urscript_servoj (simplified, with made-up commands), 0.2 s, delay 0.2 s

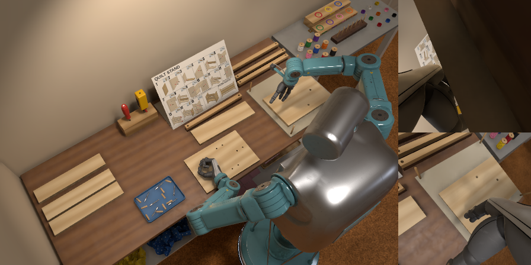R joints 81 49 -89 103 -102 83 -45, 460 -210 1011, -6 58 -81, 16 -80 -59, 96, tips 15 -12 123, 21 104 125, 4 107 125. L joints 35 41 -95 94 -53 -70 46, 453 247 851, 73 60 -33, -65 76 -6, 0, tips 18 -36 106, 19 -55 108, 7 -45 63. Torso joints 410. Base. Camera -170 630 2397, 43 -27 -86, -57 -82 -2
right: servoj([1.4185, 0.8558, -1.5559, 1.7922, -1.7819, 1.4457, -0.7848])
right: rq_move(0)
right: set_thumb([0.015, -0.012, 0.123])
right: set_index([0.021, 0.104, 0.125])
right: set_middle([0.004, 0.107, 0.125])
left: servoj([0.6095, 0.7181, -1.6574, 1.6396, -0.9169, -1.2168, 0.8104])
left: rq_move(255)
left: set_thumb([0.018, -0.036, 0.106])
left: set_index([0.019, -0.055, 0.108])
left: set_middle([0.007, -0.045, 0.063])
set_torso([0.410])
set_base([0.000, 0.000, 0.0000])

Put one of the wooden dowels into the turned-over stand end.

right: rq_move(1)
right: set_index([0.021, 0.106, 0.124])
left: servoj([0.6094, 0.7181, -1.6573, 1.6384, -0.9176, -1.2166, 0.8113])
left: rq_move(235)
left: set_thumb([0.018, -0.031, 0.106])
left: set_index([0.018, -0.061, 0.107])
left: set_middle([0.007, -0.044, 0.068])
set_base([0.000, 0.000, 0.0001])
